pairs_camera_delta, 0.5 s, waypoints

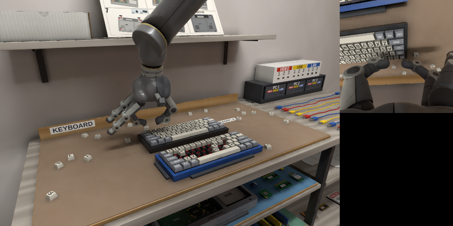R -64 34 703, -8 82 57, -95 10 -28, 27, tips 0 -28 158, 30 125 157, 0 22 160, -30 125 157. Base. Camera 352, -2 -94 -35

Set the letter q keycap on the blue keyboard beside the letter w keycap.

position x=-28 y=+12 z=+82 rotation rx=+9.1 ry=+15.0 rz=+11.6 grip=-6 thumb thumb_x=+0 thumb_y=+5 thumb_z=+0 index index_x=+0 index_y=-1 index_z=+0 middle middle_x=+0 middle_y=-1 middle_z=+1 ring ring_x=+0 ring_y=+0 ring_z=-1 | base forward=+0 left=+0 turn_left=+0.0
